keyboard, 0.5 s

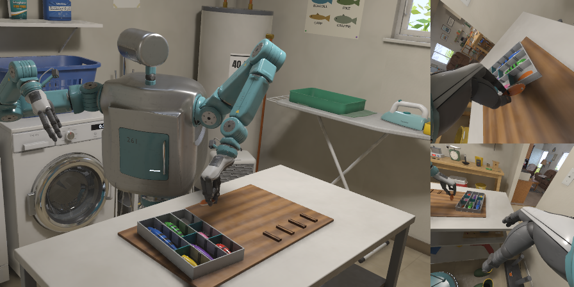R -464 433 1371, 45 88 13, 27 0 -96, 96, tips 15 -12 123, 21 106 124, 4 106 125. L 34 579 1240, 10 99 -9, 57 1 82, 0, tips 15 -36 124, 16 -57 126, 6 -45 63. Base. Camera 674, 2 31 95, 100 -7 0

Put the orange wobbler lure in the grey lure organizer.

L> a62 s20 k5 e12 l6
